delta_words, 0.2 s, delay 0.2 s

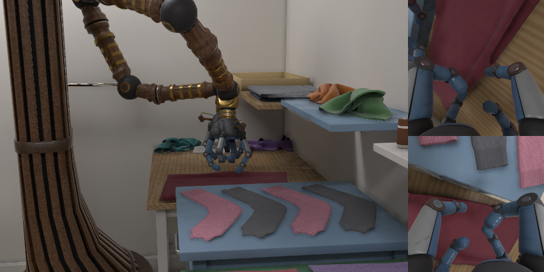R 75 447 1582, -4 97 -26, -94 6 34, 56, tips 0 -42 177, 34 0 132, 0 34 170, -34 0 133. L 80 454 1807, 3 92 -39, -98 11 19, 67, tips 0 41 177, 34 0 132, 0 -45 179, -34 0 132. Camera 1282, 0 20 98, 100 1 0

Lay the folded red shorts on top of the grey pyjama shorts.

R left 1 down 15 away 1 tipnear 1 ccw 16 tipleft 3 open 6t500500500i500500500m500506505r500500500 L right 1 down 17 tipnear 1 ccw 14 tipleft 6 close 1t500500500i500500500m500500500r500500501
